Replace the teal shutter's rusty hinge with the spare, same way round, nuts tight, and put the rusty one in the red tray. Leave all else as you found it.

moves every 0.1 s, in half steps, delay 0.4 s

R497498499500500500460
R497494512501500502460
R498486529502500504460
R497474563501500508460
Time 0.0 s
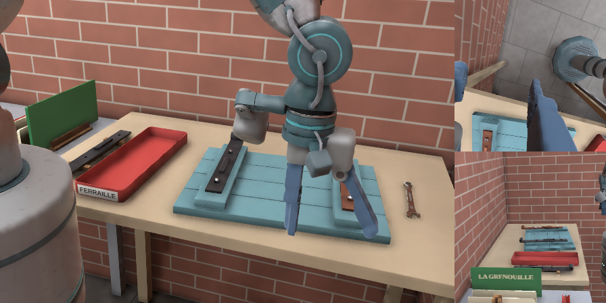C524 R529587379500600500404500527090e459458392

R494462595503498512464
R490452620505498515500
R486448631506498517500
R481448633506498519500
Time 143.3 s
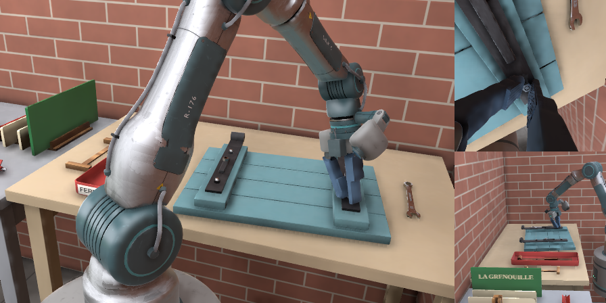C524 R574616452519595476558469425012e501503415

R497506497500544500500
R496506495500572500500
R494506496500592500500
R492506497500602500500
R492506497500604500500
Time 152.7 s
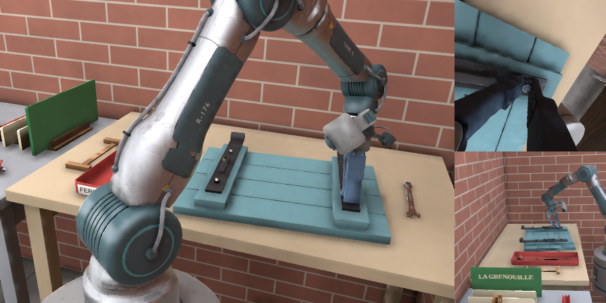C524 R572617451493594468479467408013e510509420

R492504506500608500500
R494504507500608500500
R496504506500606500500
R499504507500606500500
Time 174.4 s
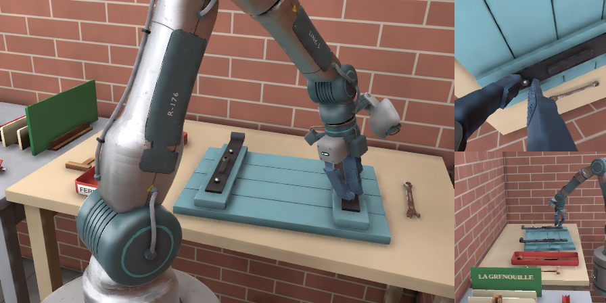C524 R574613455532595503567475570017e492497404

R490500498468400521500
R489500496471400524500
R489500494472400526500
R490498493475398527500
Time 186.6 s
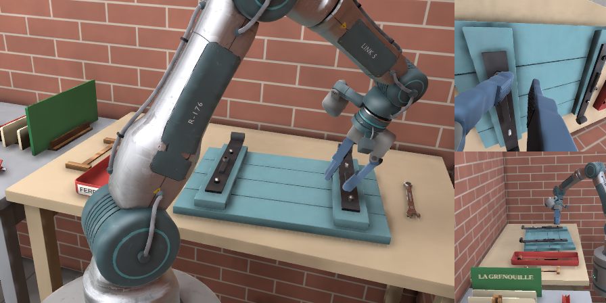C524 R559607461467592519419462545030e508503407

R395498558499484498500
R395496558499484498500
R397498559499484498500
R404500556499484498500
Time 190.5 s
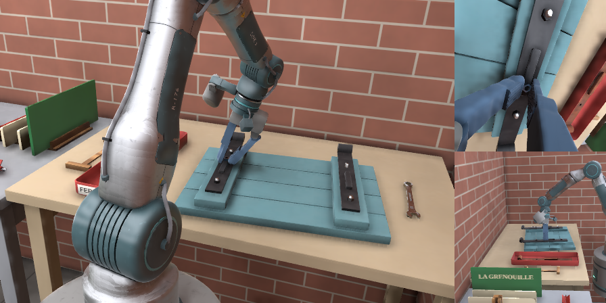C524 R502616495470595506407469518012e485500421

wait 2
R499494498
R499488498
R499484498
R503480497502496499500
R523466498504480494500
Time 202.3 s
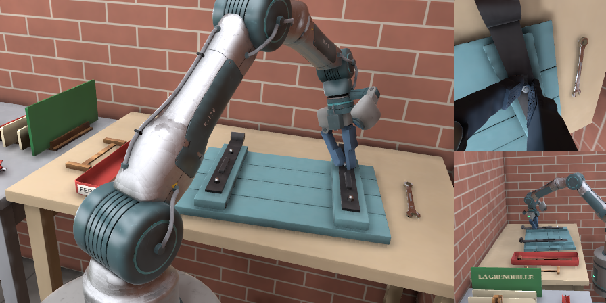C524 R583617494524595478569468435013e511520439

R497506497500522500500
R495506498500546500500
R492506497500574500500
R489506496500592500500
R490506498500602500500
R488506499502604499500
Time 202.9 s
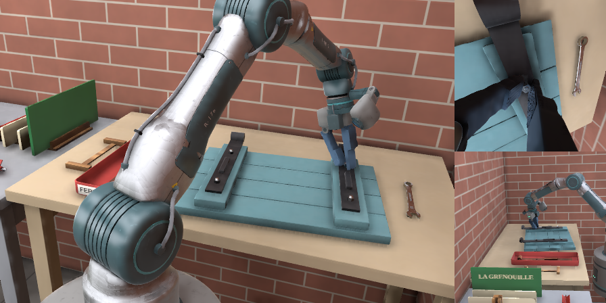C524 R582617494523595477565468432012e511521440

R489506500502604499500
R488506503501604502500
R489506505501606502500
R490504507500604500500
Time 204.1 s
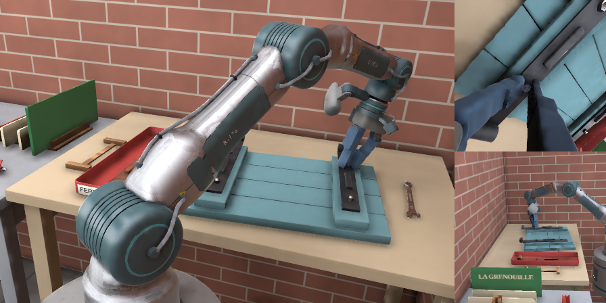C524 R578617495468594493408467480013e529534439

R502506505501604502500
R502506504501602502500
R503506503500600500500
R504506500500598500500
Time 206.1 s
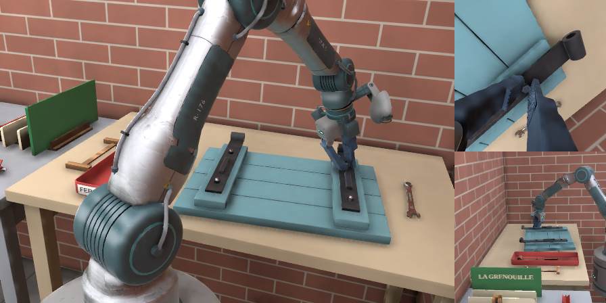C524 R583617497533594513587465535012e505509427

R499484498
hold
hold
hold
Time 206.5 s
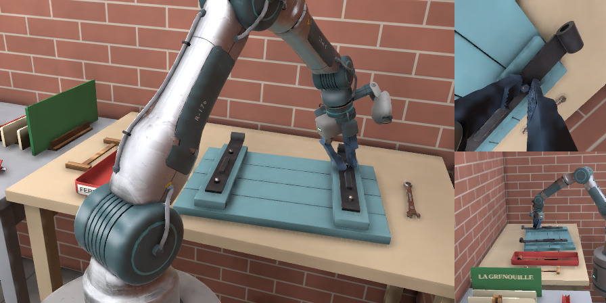C524 R583616496533594510590466527016e505510427

R498494501490478498500
R496492502480454496500
R495490504469428494500
R493488503463410495500
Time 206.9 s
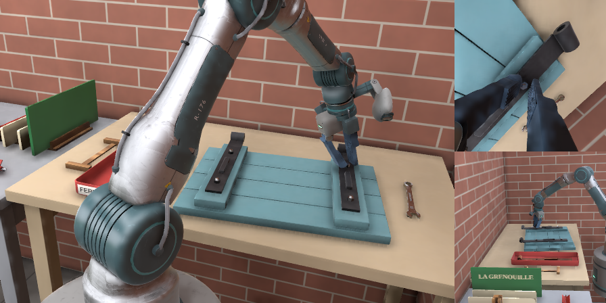C524 R584614496533594510590466527016e505509427

R491488504459400496500
R490490502459398496500
R492494501459396496500
R490496498458396499500
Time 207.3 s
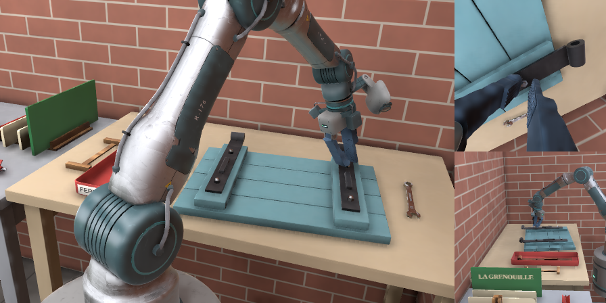C524 R583613497533594507571471564016e505510428

R490496498459396501500
R489496496460398503500
R490496493460398505500
R492498493461396506500
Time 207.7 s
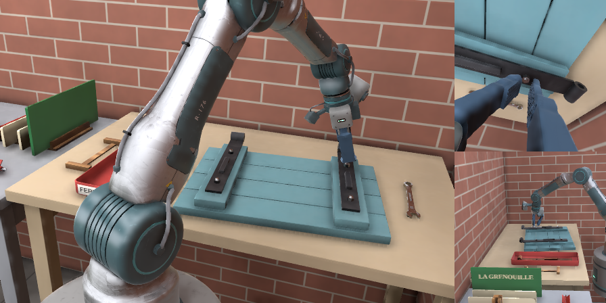C524 R582612498532595502505496600016e505511430

R494500492459396507500
R494502492460396509500
R494498492461396511500
R498494490463398510500
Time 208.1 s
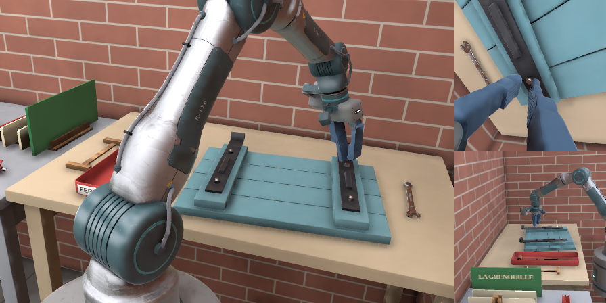C524 R580612497530595497435523573016e505511431

R498494490464398512500
R498496490462398513500
R500496491461396515500
R503496492462398517500
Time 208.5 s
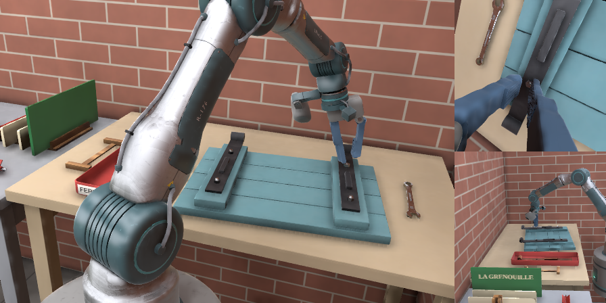C524 R580612496529595492404529500016e505512432

R506498493464398518500
R505500496464398518500
R505500496465398520500
R504504498463398521500
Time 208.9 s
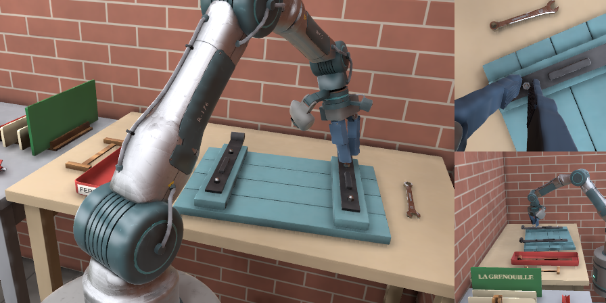C524 R580612494528595487431510428016e506513433

R506506499464398523500
R505508502467400524500
R503504501474418520500
R500504500480442513500
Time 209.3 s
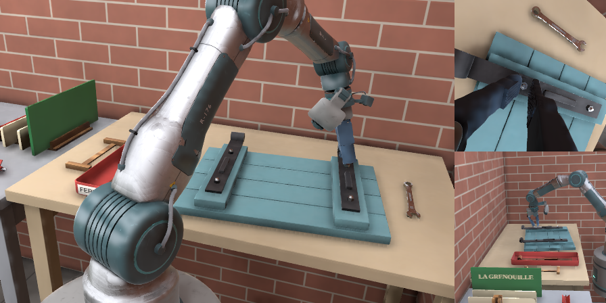C524 R582612493526595482500481402016e508516435

R498504501490468507500
R498508501
R497508499
R497508499500502500494
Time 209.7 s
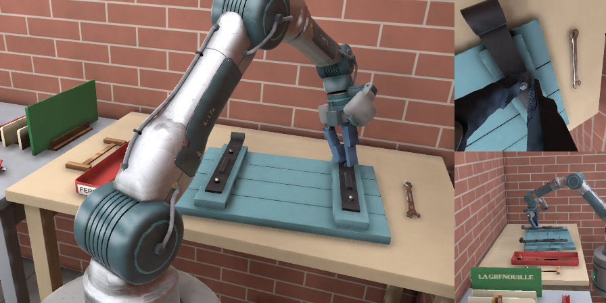C524 R583614493525594477562467429016e510519438

R496506500
R496506500
R497506499
R497506499500500500500
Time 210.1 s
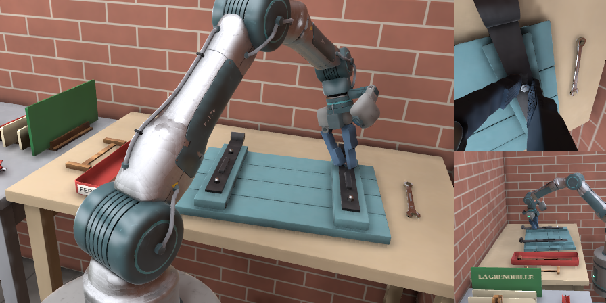C524 R583616494525594477569466436016e511520439

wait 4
R497506497500522500500
R494506496500546500500
R491506495500572500500
R489506496500592500500
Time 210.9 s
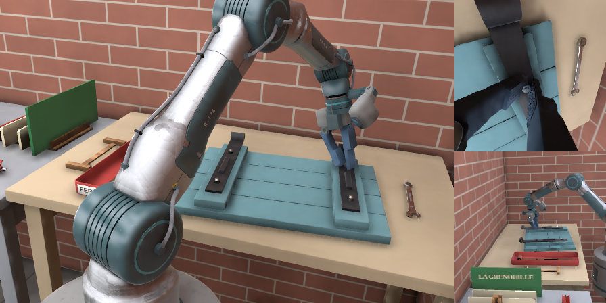C524 R583617494525594476568465436012e511521440

R489506496500604500500
R488506499500606500500
R489506500502604499500
R488506503502604499500
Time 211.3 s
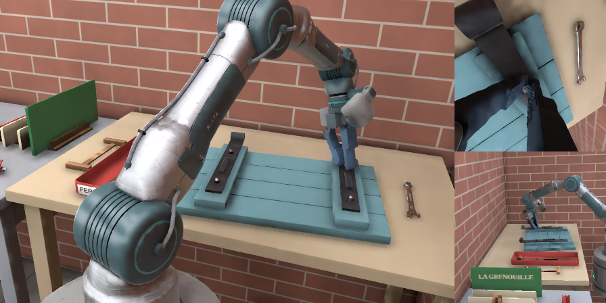C524 R582617494517594470546465419012e514525443

R489506505500604500500
R490504507501604502500
R493504508500604500500
R494504507500604500500
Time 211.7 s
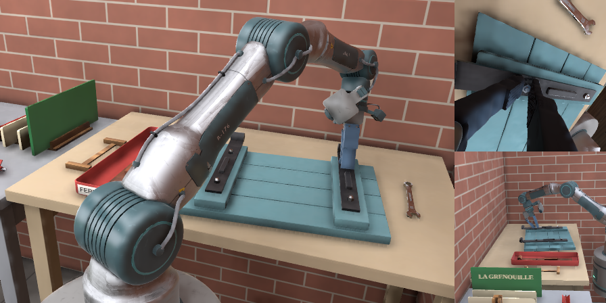C524 R580617493492594466478465409012e523535446

R495504509500604500500
R497504508500606500500
R500506509500606500500
R500506509500604500500
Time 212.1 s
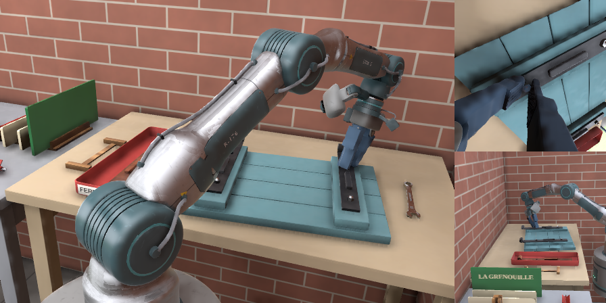C524 R579617494471594481422465449012e529539443

R501506506500604500500
R501506506500604500500
R502506505500604500500
R503506503501604502500
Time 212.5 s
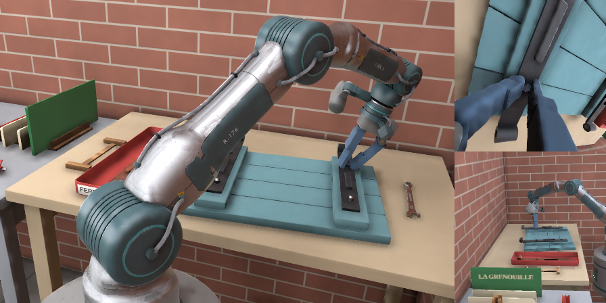C524 R578617496465593506408464517012e529531435

R503506503500602500500
R503506501500598500500
R500506500500592500500
R500508500500584500500
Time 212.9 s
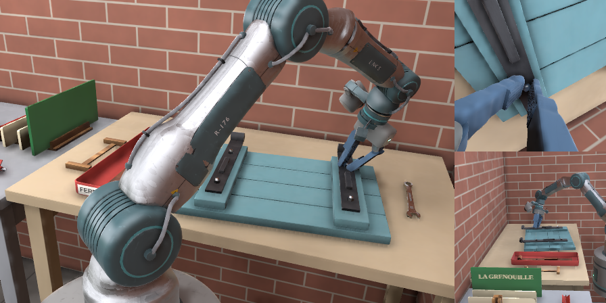C524 R580617498479593529444464575012e523520426

R500508500501576502500
R499508498500570500500
R499508498500564500500
R499508498500560500500
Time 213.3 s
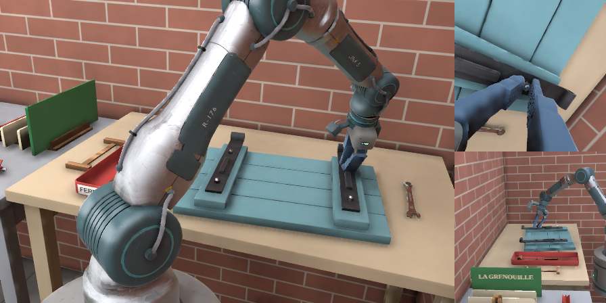C524 R581617498503593536506464593012e513511422

R499508498500558500500
R501508497500558500500
R500508496500558500500
R500508496500558500500
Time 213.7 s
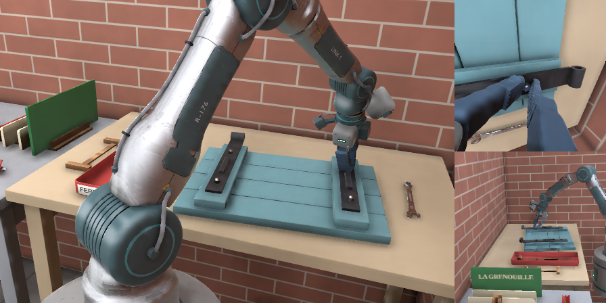C524 R582617497520593530551463578012e508508422

R498508496500550500500
R499506498500538500505
R499502498500520500500
R500496500500508500500
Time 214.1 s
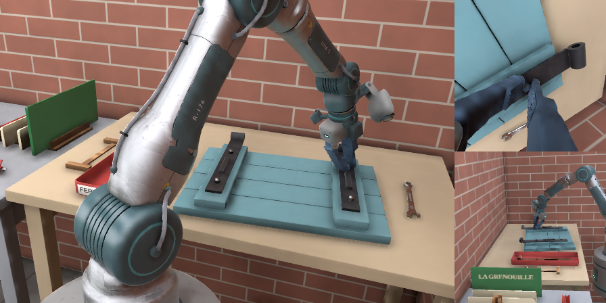C524 R583617497531593520578463550012e505508425

R500490500
R498486501
R499486498
hold
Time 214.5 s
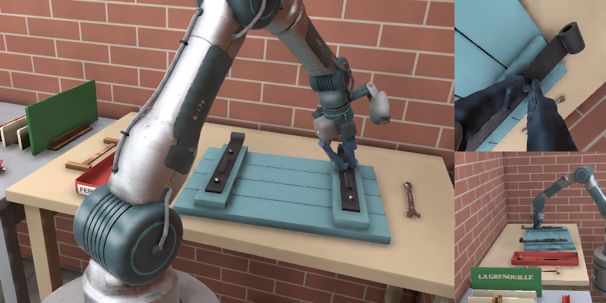C524 R583616496535593511589463528013e505509427

hold
hold
R498494501490480498500
R496492502480456496500
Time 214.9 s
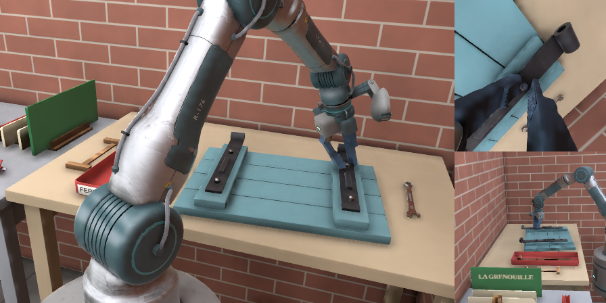C524 R583615497535593510589463527017e504509427

R495490504469428494500
R494488505460410494500
R491488504455400496500
R490488502455398496500
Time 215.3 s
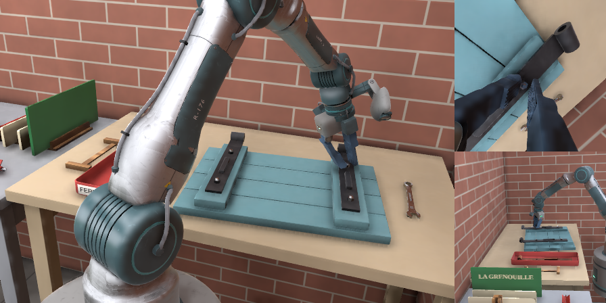C524 R584614497535593510587463532017e504509427

R491492500455398498500
R491494500456398500500
R490496498457398502500
R489496496458396504500
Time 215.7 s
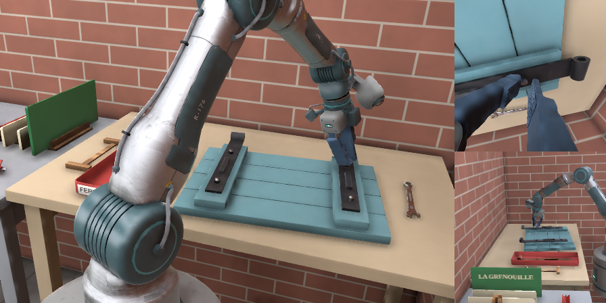C524 R583613498534594505549477584017e504510429

R490498493458396504500
R492498493457398506500
R492500493458398508500
R494500492458398510500
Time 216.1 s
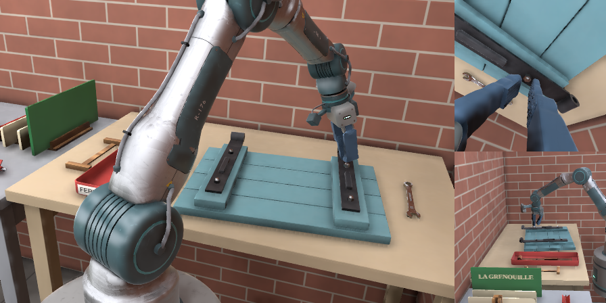C524 R581612498533594500477508597017e504511430

R495498489458398510500
R498496490459398512500
R499494492460398513500
R500496491459398516500
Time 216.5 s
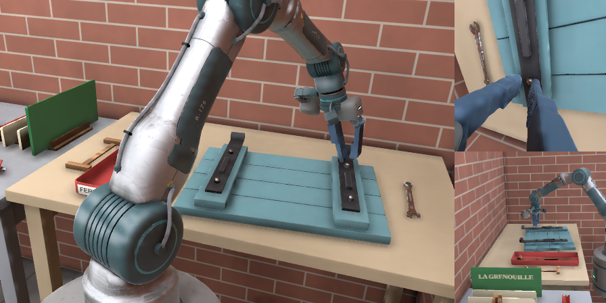C524 R580612497532595495418530548017e504512432

R500496491459398516500
R502498490462398517500
R503498492462398519500
R504500494461400520500
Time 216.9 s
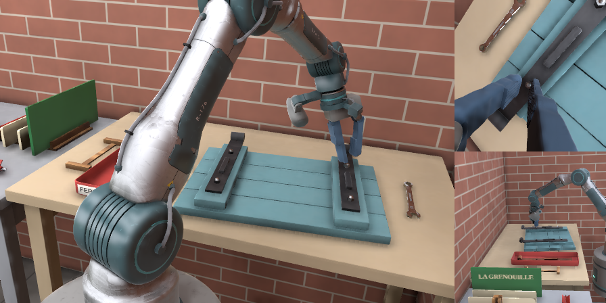C524 R580612495530595489408526470017e505513433

R505502498461400520500
R506504499461398522500
R506504499463398525500
R504506500465402524500
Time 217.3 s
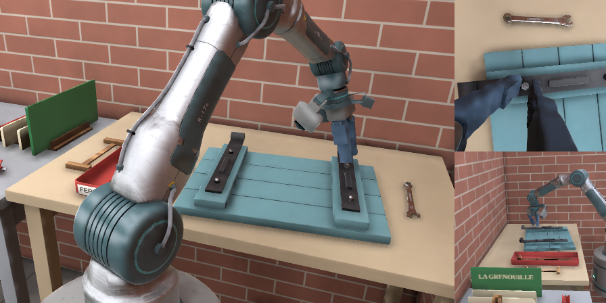C524 R581612493529595484454499411017e506514434

R503504501471420519500
R501504502479442516500
R498506501489470509500
R497508499496490502500
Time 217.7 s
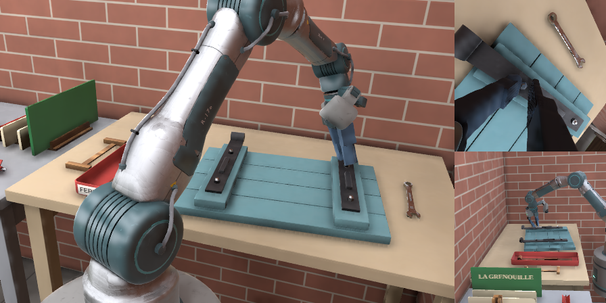C524 R582613493527594478528471409017e509518438

R497508499
R496508502500500500493
R496508502
R497510499
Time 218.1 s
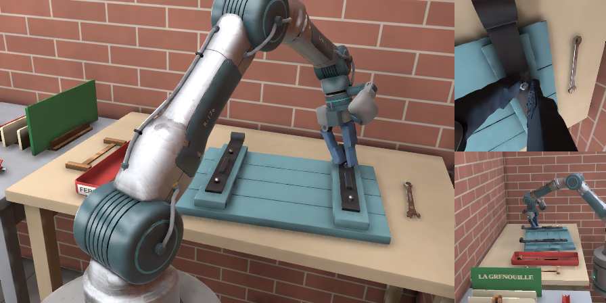C524 R583615494526593475567464436017e510520440

R497508499
hold
hold
hold
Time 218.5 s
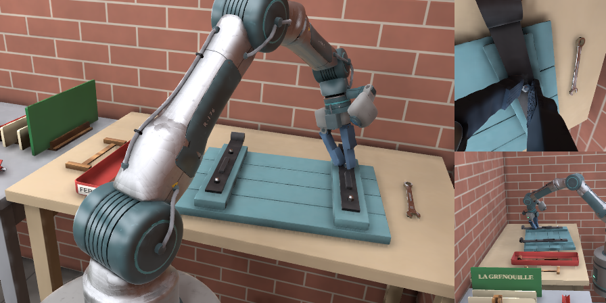C524 R582617494527593475568463436011e510521441

hold
R497508497500520500500
R494508496500544500500
R494506496500570500500
R491506495500588500500
R490506498500598500500
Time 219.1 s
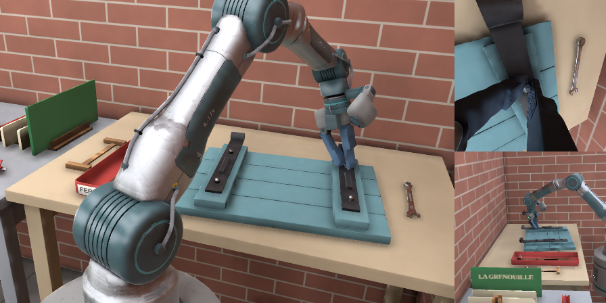C524 R582617494527593475568463437011e510521441

R488506499500600500500
R489506500502600499500
R490506502502600499500
R491506504500598500500
